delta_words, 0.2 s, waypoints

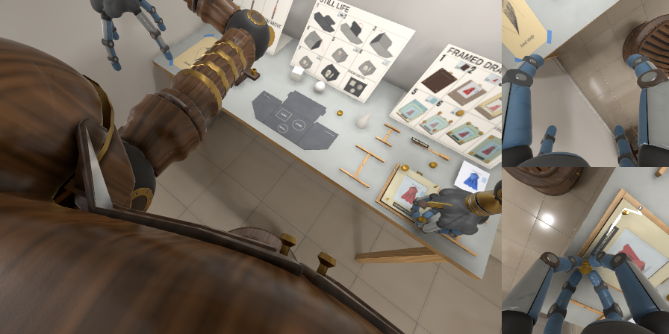R 589 709 139, 0 100 -1, 79 1 62, 24, tips 0 -22 178, 23 0 179, 0 22 179, -23 0 179. L -359 427 644, 0 100 0, 89 0 -45, 195, tips 0 110 179, 110 0 179, 0 -110 179, -110 0 179. Base. Camera 744, 0 90 43, 100 0 0

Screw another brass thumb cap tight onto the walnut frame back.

R near 1 cw 12 close 7t500504500i495500500m500498500r505500500 L right 0 tipaway 0 B500500500
